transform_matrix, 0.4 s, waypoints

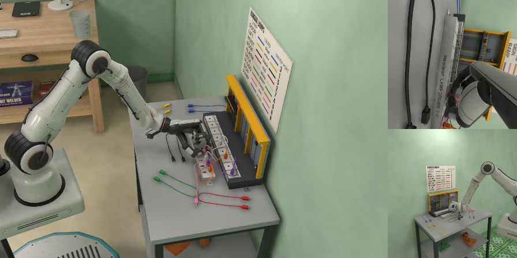R 715 -17 841, 28 -82 -50, 96 27 10, 0, tips 24 51 154, 28 80 157, 9 64 89, -14 61 79, -31 59 72. Base. Camera 66 -1074 2033, 37 66 -65, 89 -45 4
matrix: -0.056 0.957 0.284 0.715 0.503 0.273 -0.820 -0.017 -0.862 0.097 -0.497 0.841; gripper: 0.000; thumb: 0.024 0.051 0.154; index: 0.028 0.080 0.157; middle: 0.009 0.064 0.089; ring: -0.014 0.061 0.079; little: -0.031 0.059 0.072
base: 0.000 0.000 0.000

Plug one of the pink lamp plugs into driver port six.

matrix: -0.057 0.958 0.282 0.715 0.503 0.272 -0.821 -0.018 -0.863 0.095 -0.497 0.841; gripper: 0.010; thumb: 0.025 0.042 0.154; index: 0.027 0.091 0.156; middle: 0.009 0.062 0.095; ring: -0.014 0.059 0.084; little: -0.030 0.057 0.077
